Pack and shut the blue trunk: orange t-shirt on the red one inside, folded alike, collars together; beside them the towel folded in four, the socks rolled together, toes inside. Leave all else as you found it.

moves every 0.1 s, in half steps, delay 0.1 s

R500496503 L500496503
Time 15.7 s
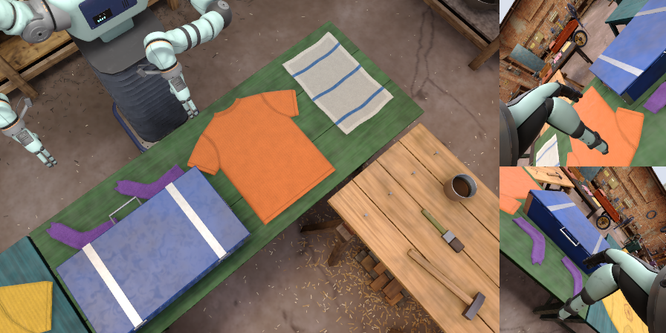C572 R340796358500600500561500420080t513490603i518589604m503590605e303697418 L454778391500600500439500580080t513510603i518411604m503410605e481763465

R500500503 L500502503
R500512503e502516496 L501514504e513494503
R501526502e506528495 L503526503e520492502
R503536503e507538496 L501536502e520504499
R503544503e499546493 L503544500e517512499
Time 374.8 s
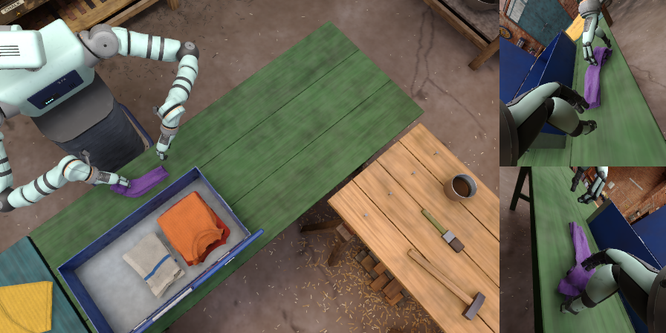C572 R380863349507600498598493483070t512498604i518581605m504581606e287840329 L427849377500600500539500592024t513479604i518442606m503442605e447821468

hold
R498498501
hold
Rt500503500i500498500m500498500
Rt500506500i500496500m500496500
R500498500500500497500i500496500m500496500
R503498500t500505500i500496500m500496500
R503498500t500505500i500496500m500495500
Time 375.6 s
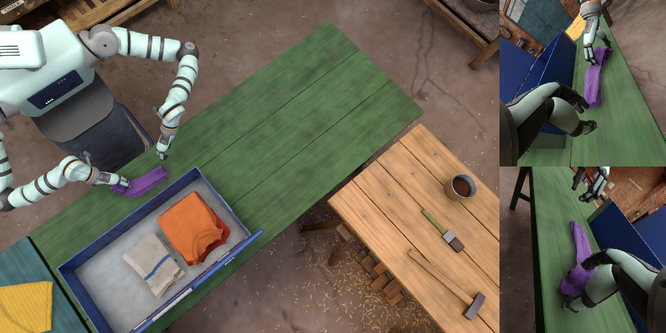C572 R380864349507600498598492483063t513502604i518578605m504578606e286841330 L427849377500600500539500592024t513479604i518442606m503442605e447821468

R503498500t500505500i500496500
R504498502500500497500t500505500i500496500m500495500
R504496502t500505500i500495500m500495500
R503496500499500498500t500505500i500495500m500495500
R504498499499500498500t500504500i500495500m500495500
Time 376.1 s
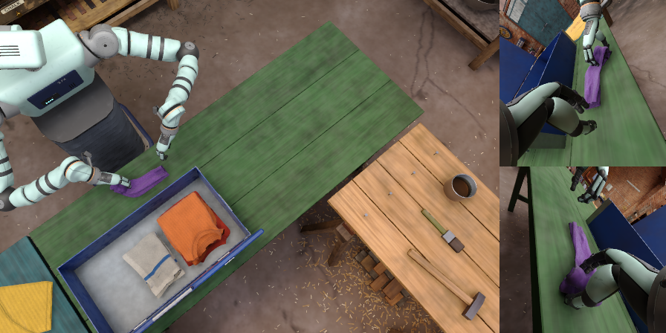C572 R381864349509600499598491483050t513509604i518572605m504571606e287842330 L427849377500600500539500592024t513479604i518442606m503442605e447821468

R504498499500500497500t500504500i500495500m500495500
R504496499499500496500t500504500i500495500m499495500
R503496500t500504500i500495500m499494500
R503498500500500497500t500504500i500495500m500494500
R503498500499500496500t500504500i500495500m500494500
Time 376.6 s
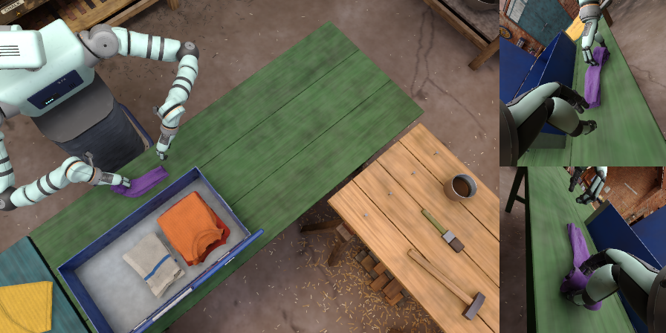C572 R383864349511599498598489483037t513514604i518564606m503564606e287843330 L427849377500600500539500592024t513479604i518442606m503442605e447821468

R503496500499500496500t500504500i500494500m500494500
R503498500499500496500t500504500i500494500m500494500
R504498499499500496500t500504500i500494500m500494500
R504496499499500493500t500504500i500494500m500494500
R503498500499500493500t500504500i500494500m500494500
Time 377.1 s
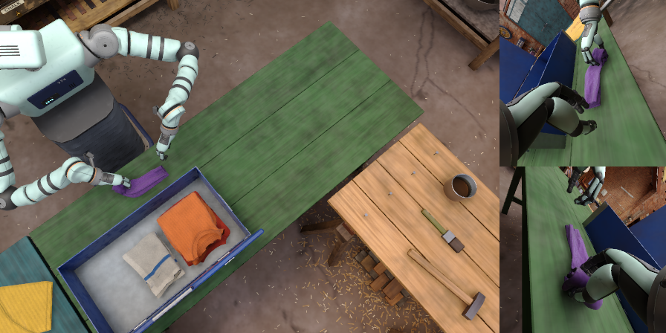C572 R385864348515599497597485483023t513519605i518556606m503555606e287844331 L427849377500600500539500592024t513479604i518442606m503442605e447821468

R503498500498500491500t500505500i500494500m500494500
R503498500498500491500t500505500i500494500m500494499
R503498500498500488500t500505500i500493500m500493499
R501498502498500488500t500505500i500493500m500494500
R501498502498500491500t500506500i500493499m500494500
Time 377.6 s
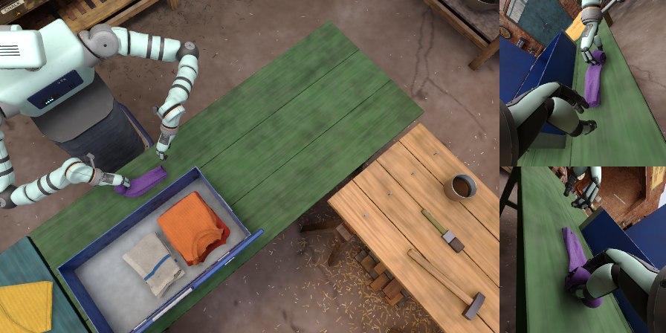C572 R386864348523597496596477483010t513525605i518548606m503547606e285846333 L427849377500600500539500592024t513479604i518442606m503442605e447821468

Rt500507500i500492498m500494500
Rt500505499i499494498
Rt501511497i499492497m501494497
Rt501518494i498487495m501491495
Rt502523492i498485494m501490495
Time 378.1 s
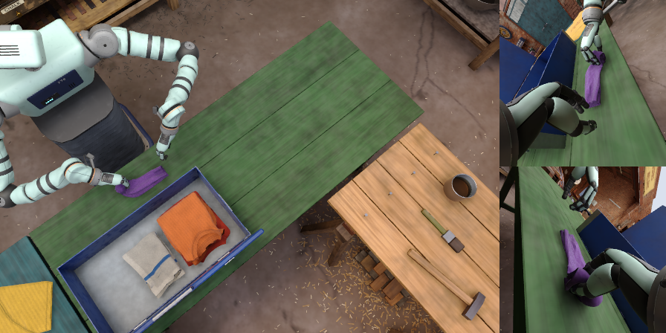C572 R387864348527596495595473484005t513525606i518543606m503543607e284847334 L427849378500600500539500592024t513479604i518442606m503442605e447821468

hold
hold
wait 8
R502492499501498504500
R503482497502498509500
R505474496502498509500
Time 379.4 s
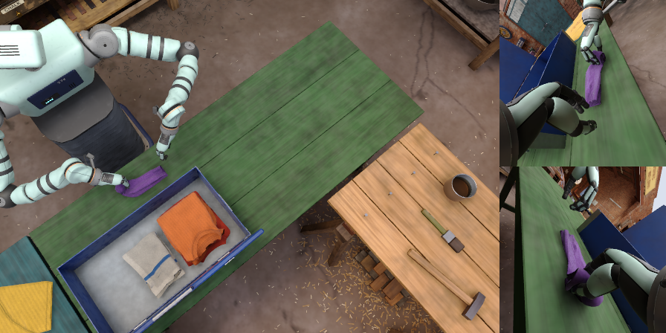C572 R387864348525597495595474484004t512526605i517542605m503542607e285846333 L427849377500600500539500592024t513479604i518442606m503442605e447821468

R506470498501498510500
R504468499500498513500
R504468499502496514500
R504466499502496514500
R506464500503498516500
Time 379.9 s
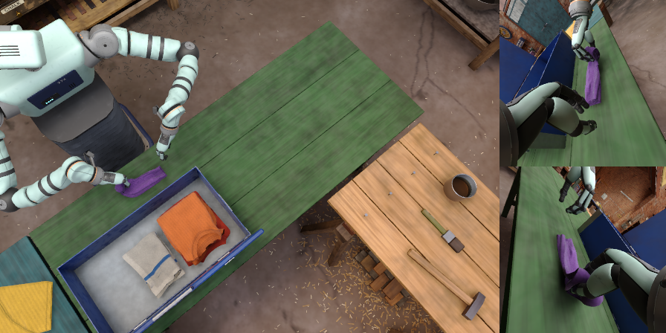C572 R388857347514599497598485486004t512525606i517542605m503542607e292839328 L427849377500600500539500592024t513479604i518442606m503442605e447821468

R506464500503496516500
R504462502503496516500
R505462503501496517500
R505462506501494517500
R505462506500494516500
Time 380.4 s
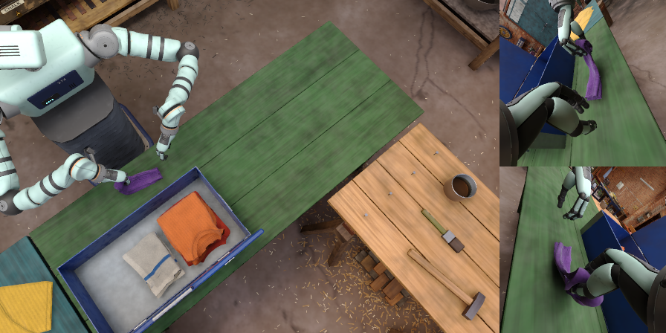C572 R390847348499600500599501490004t512525606i517542605m503542607e302826323 L427849377500600500539500592024t513479604i518442606m503442605e447821468

R504464505500494516500
R504464505501494517500
R504462505501494517500
R504462505501494517500
R501462504502494514500e529464504
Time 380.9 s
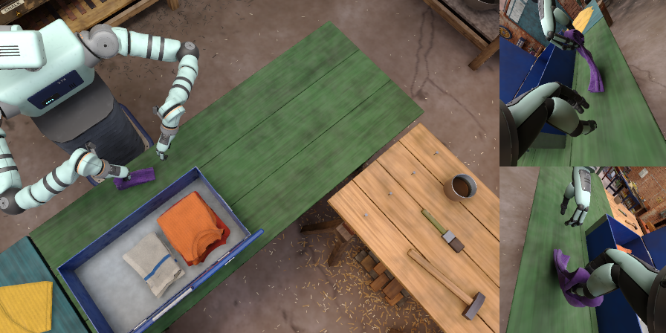C572 R391838349482598500598517496004t512525606i517542605m503542607e311813322 L427849377500600500539500592024t513479604i518442606m503442605e447821468

R498462504502494514500e525466505
R495462504500494516500
R493462504499496514500
R493462504500496513500
R491462505500494513500
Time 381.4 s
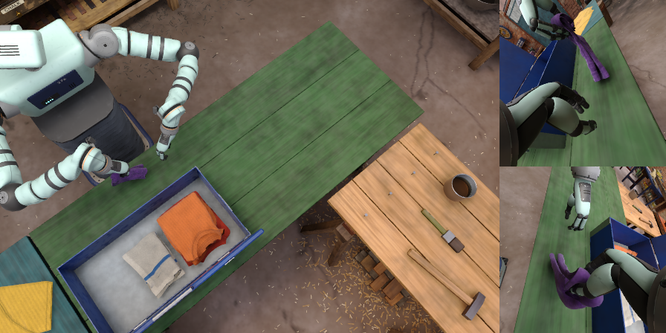C572 R390828350468595499595532501004t513525606i517542605m503541606e317801322 L427849377500600500539500592024t513479604i518442606m503442605e447821469

R490464506499496511500
R488468505499496508500
R490472503499496508500
R494482502500498506500
R496492501
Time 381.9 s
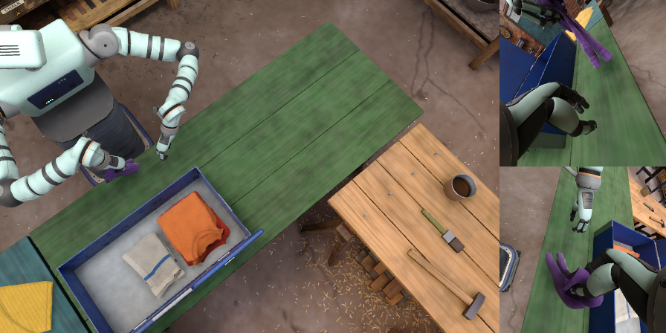C572 R388819351459591497591541505004t513525606i517542605m503541606e320791323 L427849378500600500539500592024t513479604i518442606m503442605e447821469

hold
hold
hold
hold
hold
